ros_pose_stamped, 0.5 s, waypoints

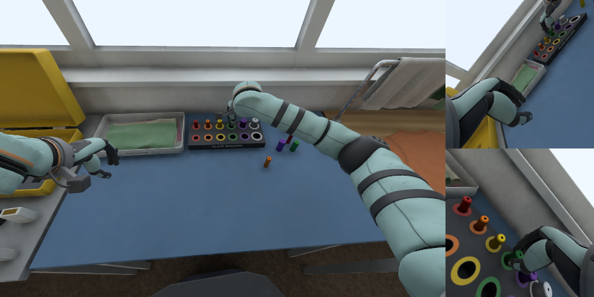R 665 -123 55, 5 0 -100, 100 0 5, 13, tips 13 26 104, 18 52 105, 3 52 106. L 441 207 148, 0 0 -100, -98 17 0, 20, tips 13 -23 105, 18 -55 105, 3 -56 105. Base. Head -8 38. Camera 209 -11 491, 60 -11 -79, -14 -99 4
right_pose: {position: {x: 0.6651, y: -0.1229, z: 0.0545}, orientation: {x: 0.708, y: 0.706, z: 0.018, w: 0.017}}
right_gripper: {position: 0.0134}
right_thumb: {thumb_x: 0.0134, thumb_y: 0.0260, thumb_z: 0.1045}
right_index: {index_x: 0.0181, index_y: 0.0521, index_z: 0.1052}
right_middle: {middle_x: 0.0031, middle_y: 0.0519, middle_z: 0.1059}
left_pose: {position: {x: 0.4410, y: 0.2070, z: 0.1478}, orientation: {x: 0.642, y: -0.766, z: 0.001, w: 0.001}}
left_gripper: {position: 0.0202}
left_thumb: {thumb_x: 0.0129, thumb_y: -0.0229, thumb_z: 0.1045}
left_index: {index_x: 0.0177, index_y: -0.0554, index_z: 0.1051}
left_middle: {middle_x: 0.0034, middle_y: -0.0558, middle_z: 0.1051}
base: {forward: 0.0000, left: 0.0000, turn_left: 0.000}
head: {pan: -0.141, tilt: 0.663}

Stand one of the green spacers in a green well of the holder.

right_pose: {position: {x: 0.6647, y: -0.1236, z: 0.0509}, orientation: {x: 0.709, y: 0.705, z: 0.019, w: 0.016}}
right_gripper: {position: 0.0003}
right_thumb: {thumb_x: 0.0138, thumb_y: 0.0346, thumb_z: 0.1019}
right_index: {index_x: 0.0177, index_y: 0.0477, index_z: 0.1040}
right_middle: {middle_x: 0.0035, middle_y: 0.0476, middle_z: 0.1038}
left_pose: {position: {x: 0.4409, y: 0.2064, z: 0.1479}, orientation: {x: 0.648, y: -0.761, z: 0.001, w: 0.002}}
left_gripper: {position: 0.0204}
left_thumb: {thumb_x: 0.0127, thumb_y: -0.0224, thumb_z: 0.1042}
left_middle: {middle_x: 0.0035, middle_y: -0.0556, middle_z: 0.1054}
base: {forward: -0.0001, left: 0.0001, turn_left: 0.000}
head: {pan: -0.143, tilt: 0.664}
